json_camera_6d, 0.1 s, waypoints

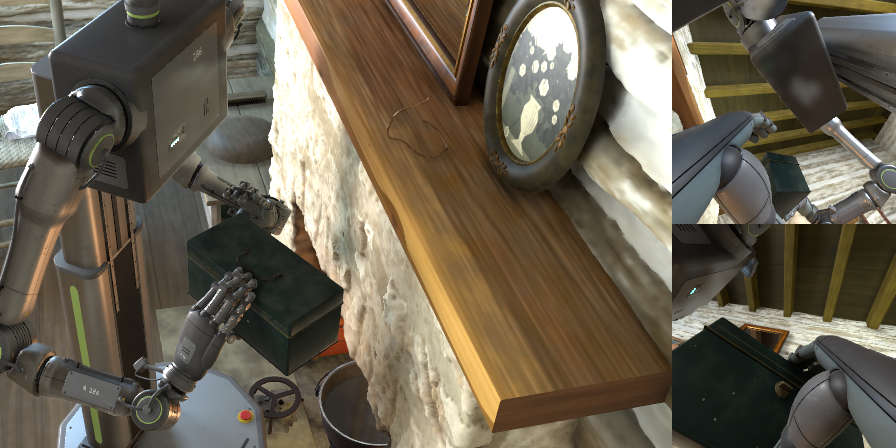R -181 148 1744, 68 -42 60, 7 -77 -63, 114, tips 19 -29 140, 26 125 147, 5 124 150, -14 124 145, -33 121 124. L -248 12 2134, -37 57 -74, -6 77 63, 114, tips 18 36 134, 25 -146 133, 5 -147 134, -15 -147 130, -35 -143 106. Camera 2388, 7 -77 -63
{"right": {"position": [-0.181, 0.148, 1.744], "rotation": [-0.729, -0.471, 0.497, 0.072, -0.774, -0.629], "gripper": 0.114, "thumb": [0.019, -0.029, 0.140], "index": [0.026, 0.125, 0.147], "middle": [0.005, 0.124, 0.150], "ring": [-0.014, 0.124, 0.145], "little": [-0.033, 0.121, 0.124]}, "left": {"position": [-0.248, 0.012, 2.134], "rotation": [-0.928, -0.278, 0.248, -0.064, 0.775, 0.629], "gripper": 0.114, "thumb": [0.018, 0.036, 0.134], "index": [0.025, -0.146, 0.133], "middle": [0.005, -0.147, 0.134], "ring": [-0.015, -0.147, 0.130], "little": [-0.035, -0.143, 0.106]}}

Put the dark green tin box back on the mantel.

{"right": {"position": [-0.148, 0.145, 1.653], "rotation": [-0.661, -0.511, 0.550, 0.061, -0.766, -0.640], "gripper": 0.114, "thumb": [0.013, -0.006, 0.147], "index": [0.024, 0.104, 0.152], "middle": [0.006, 0.109, 0.151], "ring": [-0.014, 0.113, 0.147], "little": [-0.033, 0.121, 0.123]}, "left": {"position": [-0.249, 0.012, 2.134], "rotation": [-0.928, -0.282, 0.245, -0.068, 0.773, 0.631], "gripper": 0.114, "thumb": [0.018, 0.035, 0.133], "index": [0.025, -0.147, 0.133], "middle": [0.005, -0.147, 0.134], "ring": [-0.015, -0.146, 0.131], "little": [-0.034, -0.143, 0.106]}}
